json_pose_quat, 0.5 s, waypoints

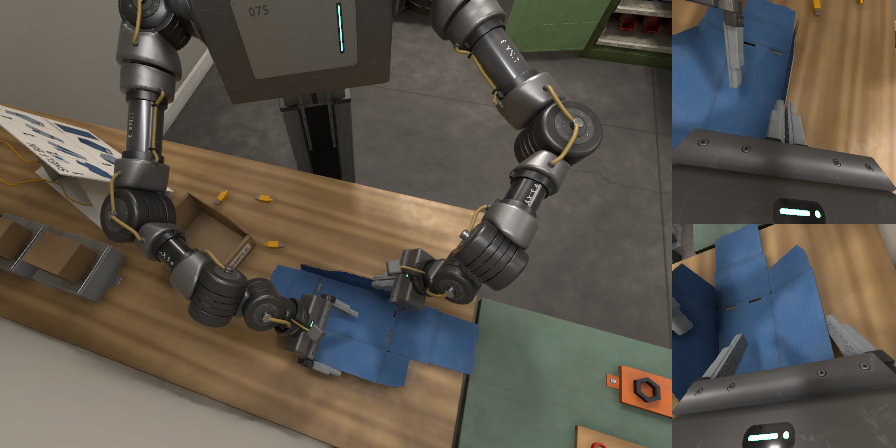R 629 0 50, 25 62 -74, 91 -42 -5, 110. L 522 92 76, -29 -60 -74, -91 42 1, 2. Base. Camera 789 32 843, -48 -2 -88, 11 99 -8
{"right": {"position": [0.629, 0.000, 0.050], "rotation": [0.213, -0.791, -0.495, -0.290], "gripper": 0.110}, "left": {"position": [0.522, 0.092, 0.076], "rotation": [0.305, 0.502, -0.787, 0.189], "gripper": 0.002}, "base": [0.000, 0.000, 0.000]}

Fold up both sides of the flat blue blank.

{"right": {"position": [0.606, 0.010, 0.080], "rotation": [0.247, -0.798, -0.482, -0.265]}, "left": {"position": [0.523, 0.092, 0.073], "rotation": [0.302, 0.504, -0.786, 0.193], "gripper": 0.000}, "base": [0.000, 0.000, -0.001]}
